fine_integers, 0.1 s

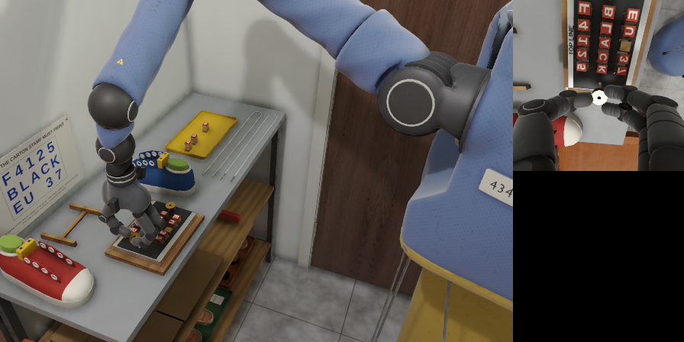R 421 -713 895, 0 0 -100, -31 95 0, 14, tips 0 -20 159, 15 17 161, -15 16 160. Base. Camera 856 -39 1670, -64 -47 -60, -61 80 2
42070,-71333,89484,4862,-31011,66,1425,0,-2007,15881,1517,1745,16074,-1517,1593,16024,0,0,0

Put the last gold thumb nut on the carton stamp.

41846,-71352,89206,4863,-31014,63,13,0,-1670,15745,1517,1080,15694,-1517,1302,15843,2,2,2
